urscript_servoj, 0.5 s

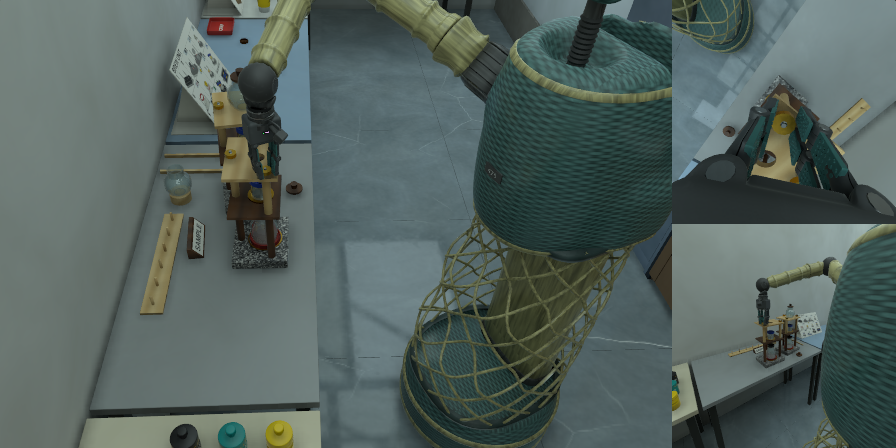R joints 132 54 45 115 -72 -72 -43, 662 -297 1096, 0 1 -100, 100 3 0, 27. Torso joints 715. Base. Camera 993 786 1972, -32 -65 -69, -91 42 2
servoj([2.2953, 0.9365, 0.7864, 2.0056, -1.2486, -1.2550, -0.7437])
rq_move(194)
set_torso([0.715])
set_base([0.000, 0.000, 0.0000])

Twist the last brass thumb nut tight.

servoj([2.3686, 0.8856, 0.6788, 2.0048, -1.1956, -1.1947, 0.2599])
rq_move(255)
set_base([0.000, 0.000, -0.0004])
